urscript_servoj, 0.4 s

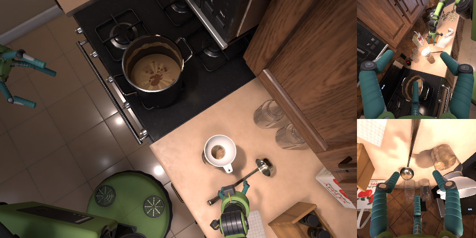R joints 58 124 -86 135 -115 43 -155, 280 -488 209, 38 -16 -91, 1 99 -16, 78. L joints 74 34 -24 97 -56 83 -31, 424 54 601, -12 -96 -26, -98 15 -11, 102. Torso joints 933. Camera 266 -287 1203, 22 5 -97, 21 -98 0
servoj([1.0059, 2.1556, -1.5062, 2.3593, -2.0109, 0.7485, -2.7002]) # right
rq_move(60) # right
servoj([1.2899, 0.5914, -0.4194, 1.6986, -0.9739, 1.4399, -0.5427]) # left
rq_move(0) # left
set_torso([0.933])

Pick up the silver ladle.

servoj([1.0700, 1.9768, -1.9345, 2.4645, -2.6171, 0.8672, -2.3926]) # right
rq_move(92) # right
servoj([1.2908, 0.5899, -0.4204, 1.6953, -0.9745, 1.4405, -0.5440]) # left
